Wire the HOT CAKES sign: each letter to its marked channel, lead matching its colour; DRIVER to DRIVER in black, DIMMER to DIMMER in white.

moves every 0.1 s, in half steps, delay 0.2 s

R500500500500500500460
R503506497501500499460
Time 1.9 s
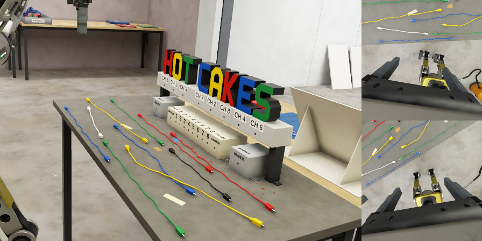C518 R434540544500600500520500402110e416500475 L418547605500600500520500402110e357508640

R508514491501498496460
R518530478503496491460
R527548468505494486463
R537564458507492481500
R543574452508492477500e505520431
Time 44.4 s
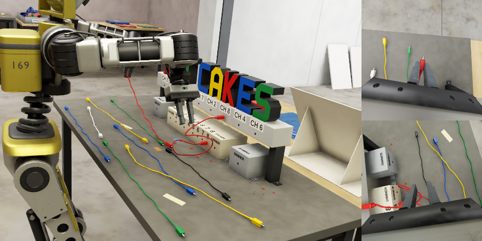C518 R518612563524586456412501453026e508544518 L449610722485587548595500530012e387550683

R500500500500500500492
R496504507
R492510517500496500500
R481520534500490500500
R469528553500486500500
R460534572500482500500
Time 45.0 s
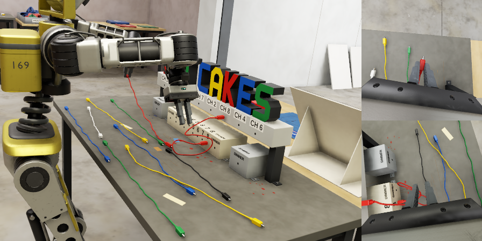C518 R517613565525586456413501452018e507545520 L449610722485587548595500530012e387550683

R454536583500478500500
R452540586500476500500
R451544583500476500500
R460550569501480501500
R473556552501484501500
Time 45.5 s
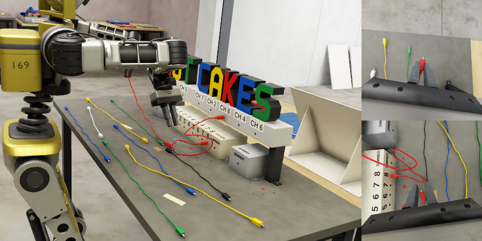C518 R504624588533586462425500434018e499553542 L449610722485587548595500530012e387550683

R488552527500488500500
R502542507500492500500
R508530494
R510518490
R507508493
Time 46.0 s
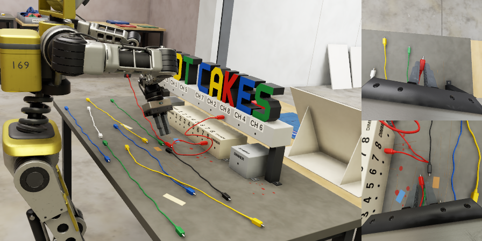C518 R502637595536586465431500427018e495561549 L449610722485587548595500530012e387550683

R504504496
hold
hold
R500502500
R508512494500494500500
R517524488500488500500
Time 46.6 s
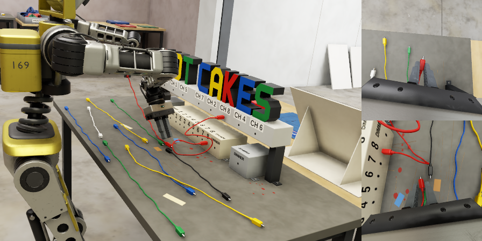C518 R503638593536586465431500427018e495561548 L449610722485587548595500530012e387550683

R512528490
R504526496
R500520500
R500514500
hold
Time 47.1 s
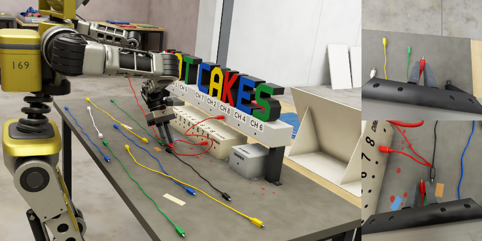C518 R505644592538586467435500424018e496564547 L449610722485587548595500530012e387550683

hold
R500500500500500500491
R500500500500500500491
R500500500500500500494
R500500500500500500494
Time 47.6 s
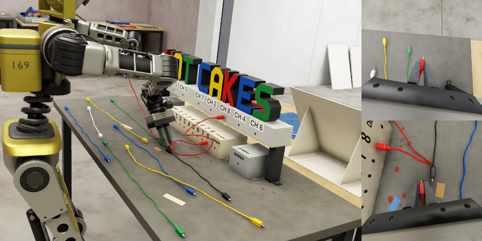C518 R505645592538586467435500424012e496565547 L449610722485587548595500530012e387550683

R500500500500500500494
hold
hold
hold
hold
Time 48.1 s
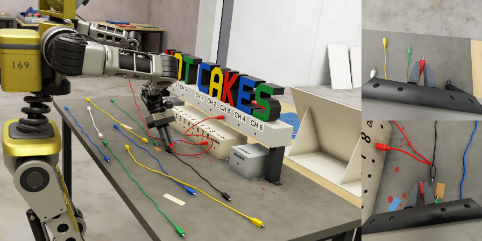C518 R505645592538586467435500424012e496565547 L449610722485587548595500530012e387550683

hold
R500492503500498500500 L501490499500502500500
R499482504500494500500 L503480497500506500500
R499466507500492500500 L505468491500514500500
R499456510500488500500 L511462486500520500500
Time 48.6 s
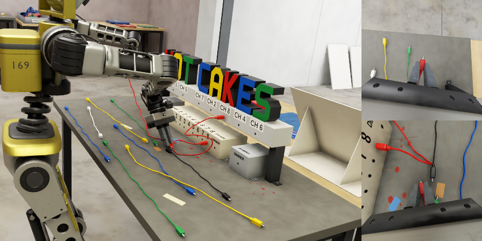C518 R505644592538586468436500423012e496563547 L449608722486587548596499529012e386550683

R498446517500482500500 L518468478500526500500
R496440521500476500500 L525482474500532500500
R498440526500470500500 L529494469500536500500
R499444530500466500500 L530502468500538500500
R500452533500466500500 L532508467500540500500
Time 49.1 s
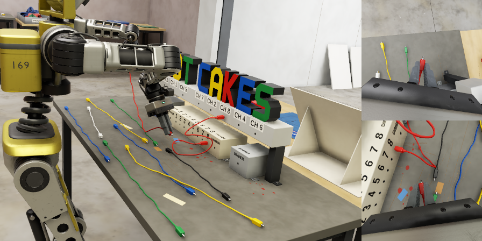C518 R504630596543587475450500414012e497553546 L453601717498587550600499506012e383550682

R500460533500466500500 L533510465500540500500
R498474534500464500500 L533508465500538500500
R497484533500464500500e497492503 L533508465500538500500e500494500
R497494533500464500500e497490503 L533508465500538500500
R497500533500466500500 L533508465500540500500
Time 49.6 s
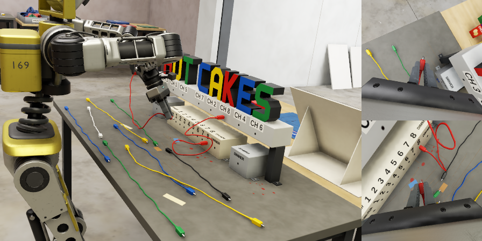C518 R504620605549586490480500402012e497547546 L462603707515586548595500470012e382550682

R497504533500466500500 L532508464500540500500
R498508531500464500500 L532508464500538500500
R498520531501464501500 L533508462500538500500
R497532533501466501500 L533508462500540500500
R497544533500466500500 L532508464500540500500
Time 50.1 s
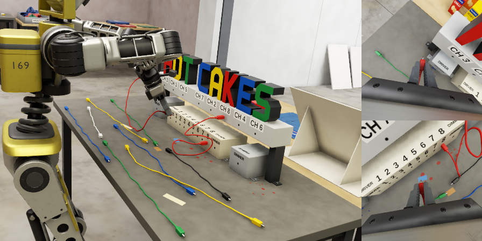C518 R503621614550586506513499401012e497547547 L471605698531586540578500438012e382550682

R498550531500466500500 L532508464499538499500
R505548530501470499500 L532508469499534499500
R512542528501478499500 L533510479500528500500
R519532524501486501500 L535514495500518500500e528492502
R523524516500492500500 L534516505500510500500
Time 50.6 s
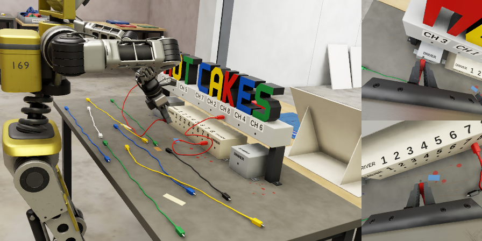C518 R504633622546586521542500409012e495554549 L479607688543586526553500415012e385550683

R521514509 L524512509500506500500
R513508507 L514508508
R506502503
L503502503
R501500501
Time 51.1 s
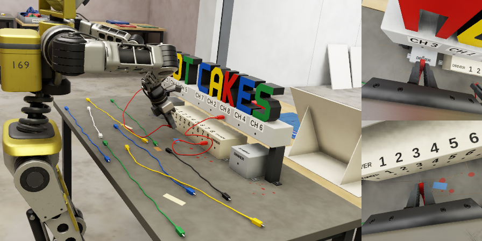C518 R508638626545586523546500411012e495558549 L486610690545586523546500411012e391549683

R501500501
hold
hold
R507500501504500493500 L506500511
R514502502508500486500 L510502521
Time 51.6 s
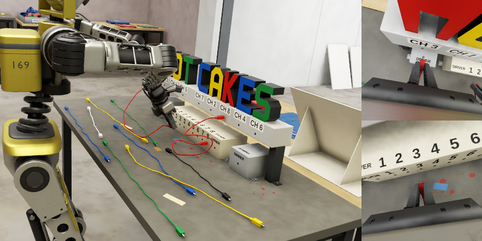C518 R509638626545586523546500411012e495558549 L486611690545586523546500411012e391549683

R514504502511500480500 L509502514
R514502502511500480500
R516502501511500480500 L500500500
R517502502509500481500 L501500501
R516502507505500489500 L506500505
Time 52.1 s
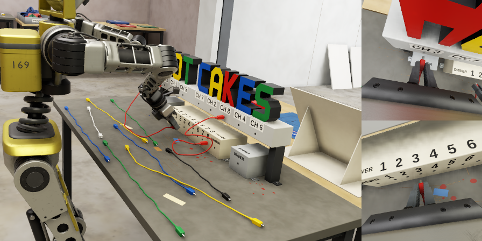C518 R513638626558575530546500411012e494559550 L488611692545586523546500411012e392549683

R516500507 L511500505
R514500505 L511500505
R511500505 L511500505
R511500505 L510498507
R513498507 L511498505
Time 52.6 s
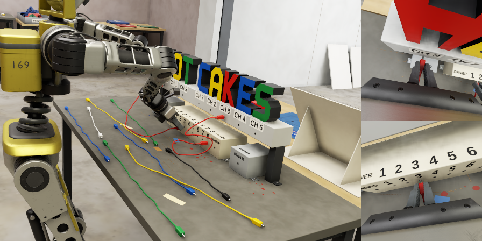C518 R516638628562572532546500411012e493560551 L490611694545586523546500411012e394549683

R511498505501500499500
L509500505
R511500505
hold
L509500505
R514500508 L513500507
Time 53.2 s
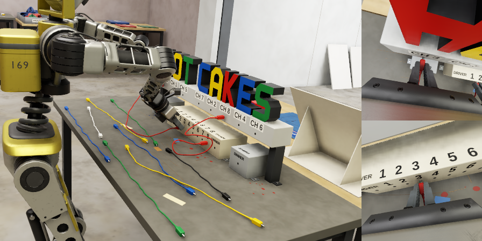C518 R516638628562572532546500411012e493560551 L491611694544587523546500411012e396549683

R520500511e501514496 L519500509
R526500513e501520496 L524500515
R527500515e500516497 L529500516
R527500515e500510497 L527500515
L522500512
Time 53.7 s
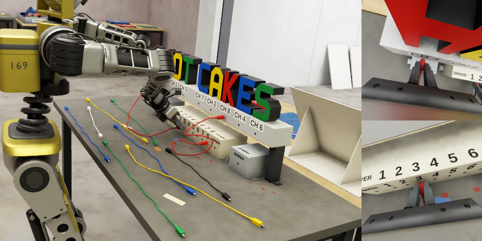C518 R517638628561573531546499411012e493563550 L492611695543588522546500411012e398549683

hold
hold
R509500505 L509500505
R499500499 L497500500
R494500497 L496500499
hold
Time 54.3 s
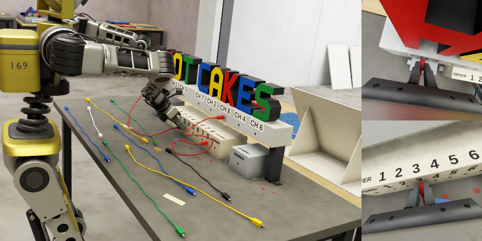C518 R518638628562572532546500411012e494563549 L492611695544587523546500411012e397549683

hold
R497500497500500500510
R497500497500500500508
hold
hold
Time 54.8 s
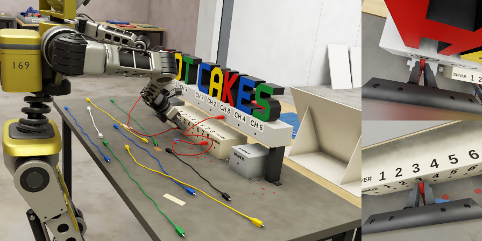C518 R517639628562571533546500411020e494563549 L492611695545586523546500411012e396550683

R497498500497500503500
R496498499493500513500
R496498499488500524500
R496498496484500529500
R494498497485500527500
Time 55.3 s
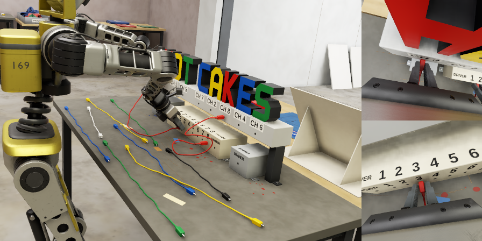C518 R517638628555578529546500411020e495562549 L492611695545586523546500411012e396550683

R496500499492500517500
R496500499
hold
R500500500500500500480
hold
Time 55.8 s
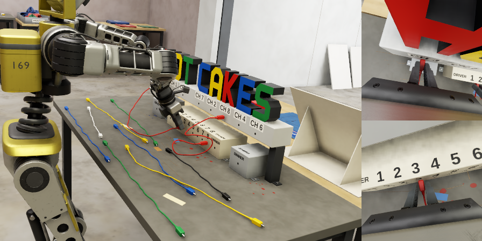C518 R516638628544587523546500411020e495561549 L492611695545586523546500411012e396550683

hold
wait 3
R503500503
R509500505
R514500508
R520500511
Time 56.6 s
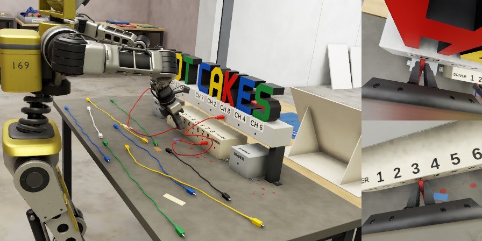C518 R516638628544587523546500411012e494561549 L492611695545586523546500411012e396550683

hold
hold
R509500503
R499500499
R496500499
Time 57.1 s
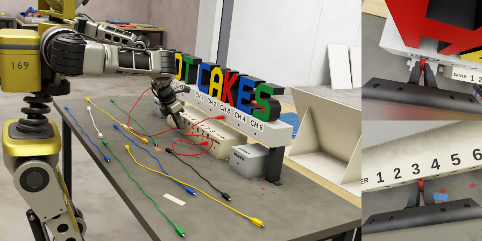C518 R516638628543587522546500411012e494561549 L492611695545586523546500411012e396550683

hold
hold
R496500499500500500512 L496500499500498500512
hold
hold
hold
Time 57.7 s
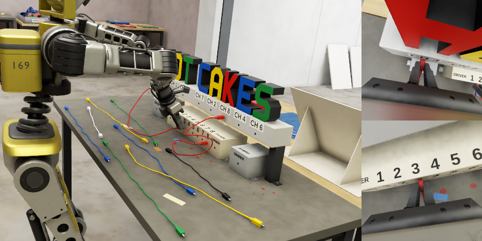C518 R516638628544587523547500412024e495561549 L492611695545586523546500411023e396550683

R503498500 L500498500
R499492499 L497494497
R491486495500502500500 L491488495
R478474488500506500500 L480480489500498500500
R464462480500512500500 L466474484500494500500
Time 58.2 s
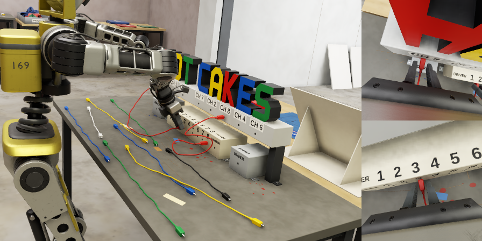C518 R515637627544587523546500411024e495560548 L491610694545586523547500412024e395549683

R452454466500520500500 L445474473500488500500
R448454453500526500497 L432478464500482500504
R463462435500530500500 L435484452500478500500
R482470420500530500500 L449494441499476501500
R510482405499528501500 L477504429499476501500e516492501
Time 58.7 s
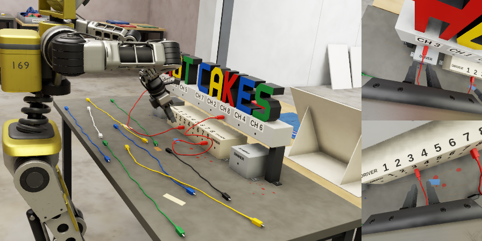C518 R504627618548586516531500405021e498551545 L478604687543586528556500417028e382550682

R530490396499526501500 L502514419501478501500e555484506
R538494393497526500500 L523520412501478501500e588484506
R539494394499528499500 L533524407499478501500e613486497
R540496397500530500500 L536524407497476500500
R542496400499532501500 L533524407499474499500
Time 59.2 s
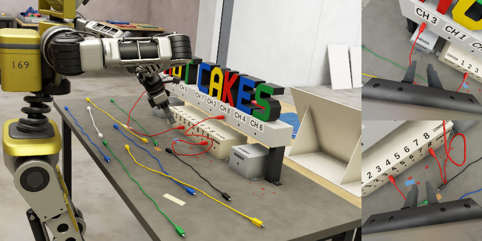C518 R509622592550586503507500400021e506546526 L476607666535586537572500431028e399547683

R543498403499536501500 L530526407500470500500
R541502407500538500500 L527530410500466500500
R541502407500538500500 L526530409499464499500
R541500407500538500500 L526530409499464499500
R541500407499538499500 L527528407500464500500
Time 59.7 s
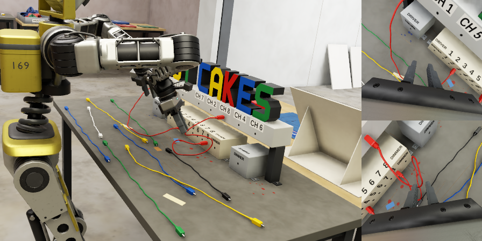C518 R520622566548587488475500403021e509545506 L484614642524586545588500453028e432549672

R541502407497538500500 L524530407500464500500
R541506407499540501500 L524530407499464499500e581516409
R540512408500540500500 L524530407499464499500e572502403
R540520408500538500500 L526528406499464499500e564496398
R540526408500538500500 L526528406500464500500e552510395
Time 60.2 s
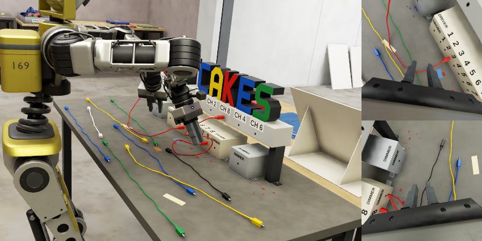C518 R530622543542587472445500417021e508545492 L490621619509586550598500482028e452555654

R540528408500538500500 L527528407499464499500
R538530410499538499500 L524530410497466500500
R536532416499534499500 L523532420499472499500
R532532423500528500500 L525534433500478500500
R525530436500518500500 L524534451500486500500
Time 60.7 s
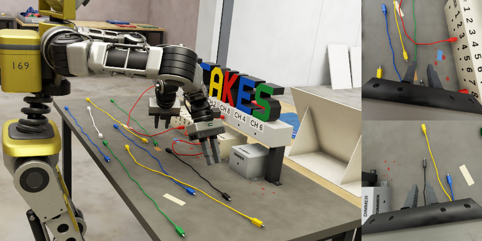C518 R541630516528586458417500444021e504550477 L497630592491586549598500518028e466562621

R518526451500510500500e495508487 L520530467
R512520470e497502492 L515522481
R507512484 L510514490499500499500
R503506494
R501502499 L503502500
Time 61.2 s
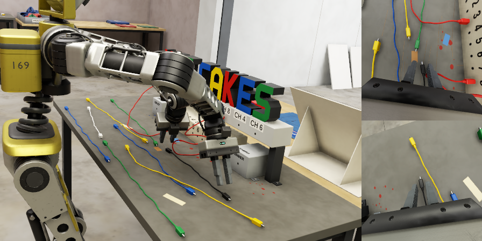C518 R547637502522587455411500455021e502552474 L502637582486586549596500527028e466567607

hold
hold
hold
hold
R504508501 L500508511500508500500
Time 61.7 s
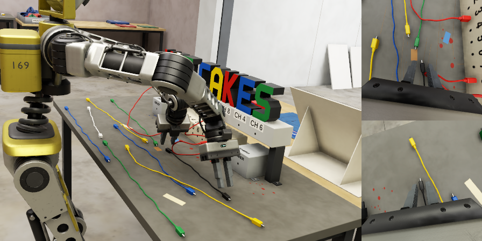C518 R547638502523587455411500455021e502553474 L503638581487587548596500527028e466568607

R506516503 L499518521500514500500
R504526501 L499528518
R503532500 L499532504
R501526499 L505524489
R500516500 L511514480
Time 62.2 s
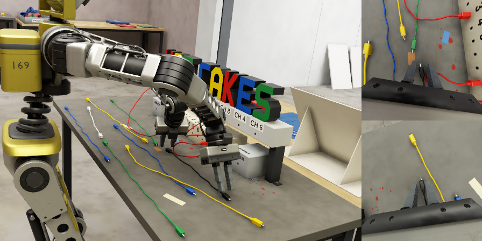C518 R548643502522587455411500455021e503555476 L502643584490587549598500521028e465570610

R499508501 L511508483
R500504500 L507506490
L504502496
hold
hold
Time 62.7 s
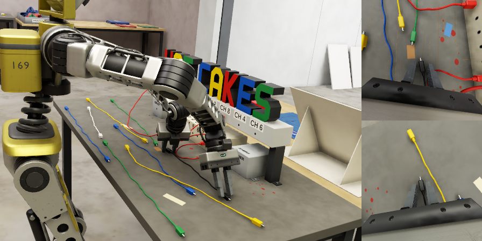C518 R548645502523587455411500455021e503556476 L504645581490587549598500521028e465572604

R500500500500500500479 L500500500500502500472
hold
hold
hold
hold
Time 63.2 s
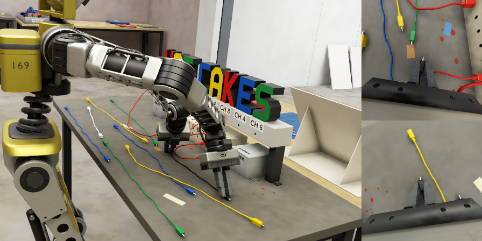C518 R548645502523587455411500455012e503556476 L505645581490587549598500520012e465572604

hold
R499492501500498500500 L501492499500502500500
R499482504500494500500 L501482499500504500500
R497464509500490500500 L500468500500510500500
R493450516500486500500 L500454506500516500500
R488438530500482500500 L499440518500520500500
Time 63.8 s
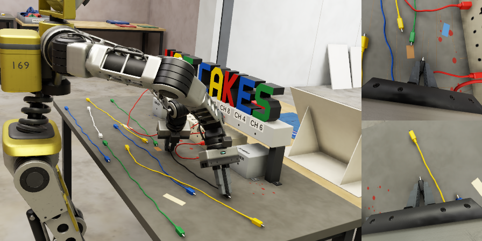C518 R548642502524587456412500452012e503555476 L505643581491587549598500518012e465570604

R481432543500480500500 L494430530500524500500
R476430557500478500500 L489426544500526500500
R471430566500478500500 L487426554501528501500
R468430574500478500500e508460527 L486426558501528501500
R467432579499478501500 L486424558501530501500
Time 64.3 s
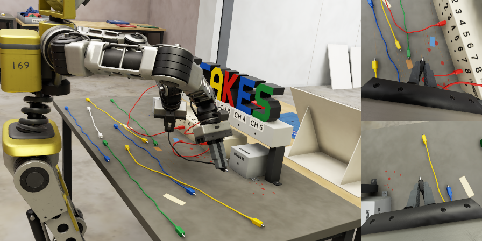C518 R542623515533587462424501435012e502546474 L503623590504587550600499493012e466555622

R467434579499478501500 L485428560500530500500
R465438577500476500500 L486438561500530500500
R464450582500474500500 L485452563501530501500
R461462587500474500500 L483466564501532501500
R460478594500472500500 L482482568500534500500
